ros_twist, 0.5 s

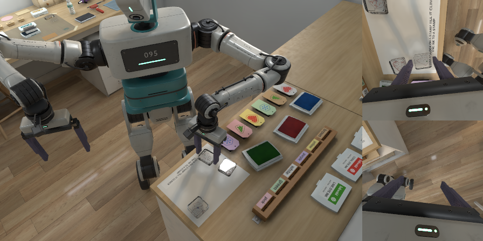R 374 -346 166, 0 0 -100, 0 -100 0, 128. L 418 130 24, 0 0 -100, -79 -61 0, 69. Base. Camera 972 -34 834, -68 10 -73, 22 97 -8

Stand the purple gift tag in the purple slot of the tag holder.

right_twist: {linear: {x: 0.000, y: 0.000, z: 0.000}, angular: {x: 0.00, y: 0.00, z: 0.00}}
right_gripper: {position: 0.128}
left_twist: {linear: {x: 0.000, y: 0.001, z: 0.084}, angular: {x: 0.00, y: 0.00, z: 0.00}}
left_gripper: {position: 0.069}
cmd_vel: {linear: {x: 0.000, y: 0.000}, angular: {z: 0.000}}
